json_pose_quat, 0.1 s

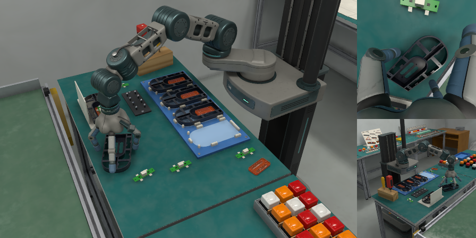R 682 42 839, 0 0 -100, 90 -43 0, 108, tips 0 -64 157, 124 0 138, 0 63 157, -124 0 138. Base. Camera 913 941 1675, -37 -69 -62, -88 47 -1
{"arm": {"position": [0.682, 0.042, 0.839], "rotation": [0.000, 0.846, 0.534, -0.001], "gripper": 0.108, "thumb": [0.000, -0.064, 0.157], "index": [0.124, 0.000, 0.138], "middle": [0.000, 0.063, 0.157], "ring": [-0.124, 0.000, 0.138]}, "base": [0.000, 0.000, 0.000]}

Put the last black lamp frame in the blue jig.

{"arm": {"position": [0.682, 0.042, 0.825], "rotation": [0.000, 0.846, 0.534, 0.000], "gripper": 0.102, "thumb": [0.000, -0.059, 0.157], "middle": [0.000, 0.058, 0.157]}}
